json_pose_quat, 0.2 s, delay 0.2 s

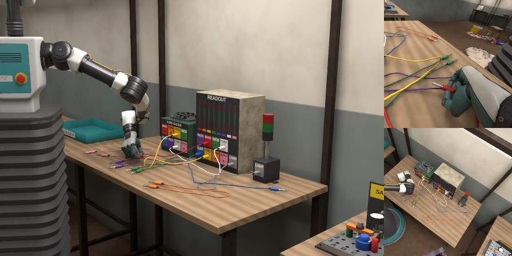R 78 -500 867, -16 -42 -89, -93 37 -1, 1, tips 18 35 105, 18 58 108, 7 44 67, -10 40 60, -21 40 54. Base. Camera -1906 -543 1435, 97 -10 -21, -10 -99 0
{"arm": {"position": [0.078, -0.500, 0.867], "rotation": [0.191, 0.543, -0.806, 0.133], "gripper": 0.001, "thumb": [0.018, 0.035, 0.105], "index": [0.018, 0.058, 0.108], "middle": [0.007, 0.044, 0.067], "ring": [-0.010, 0.040, 0.060], "little": [-0.021, 0.040, 0.054]}, "base": [0.000, 0.000, 0.000]}

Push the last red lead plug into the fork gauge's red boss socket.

{"arm": {"position": [0.138, -0.516, 0.920], "rotation": [0.157, 0.713, -0.659, 0.183], "gripper": 0.000, "thumb": [0.018, 0.042, 0.102], "index": [0.020, 0.049, 0.104], "middle": [0.007, 0.044, 0.063], "ring": [-0.010, 0.041, 0.057], "little": [-0.021, 0.041, 0.052]}}
